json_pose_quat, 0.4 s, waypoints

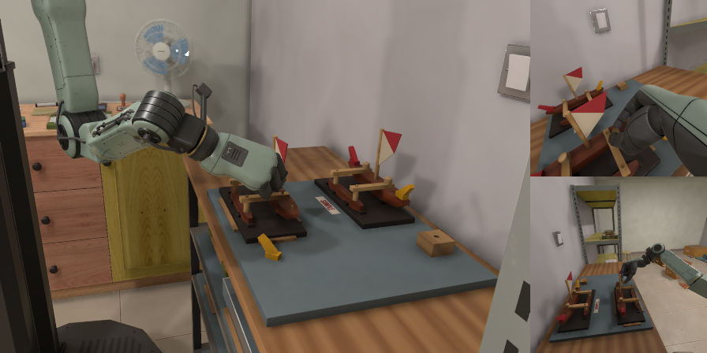R 503 -279 959, 44 57 -70, 77 -63 -2, 3, tips 20 40 149, 21 70 150, 8 54 76, -13 51 67. Camera 337 -1093 1293, 17 92 -36, 98 -17 3
{"arm": {"position": [0.503, -0.279, 0.959], "rotation": [0.177, -0.834, -0.390, -0.347], "gripper": 0.003, "thumb": [0.020, 0.040, 0.149], "index": [0.021, 0.070, 0.150], "middle": [0.008, 0.054, 0.076], "ring": [-0.013, 0.051, 0.067]}}

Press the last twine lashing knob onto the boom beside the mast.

{"arm": {"position": [0.532, -0.259, 0.953], "rotation": [0.191, -0.818, -0.420, -0.343], "gripper": 0.000, "thumb": [0.021, 0.049, 0.146], "index": [0.023, 0.061, 0.147], "ring": [-0.013, 0.052, 0.068]}}
